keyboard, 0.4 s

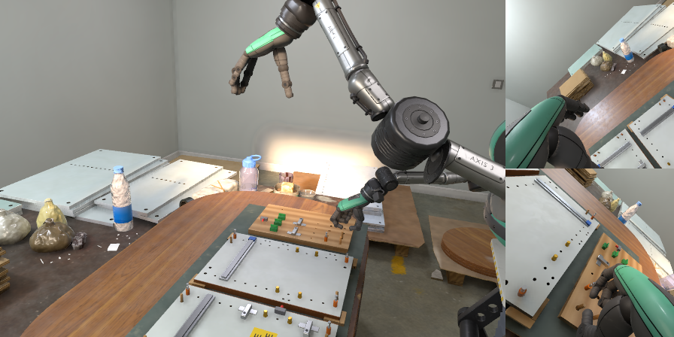R 328 614 1138, 0 100 0, -95 0 32, 8, tips 18 30 107, 18 64 108, 7 43 74, -10 40 66, -21 39 60. L 28 116 852, 0 100 0, 90 0 -44, 96, tips 15 12 123, 21 -106 124, 4 -106 125, -13 -107 122, -28 -104 102. Base. Camera 884, 1 33 94, 100 -2 0

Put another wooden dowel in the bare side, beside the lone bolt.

R> d2 f21 w42 q13
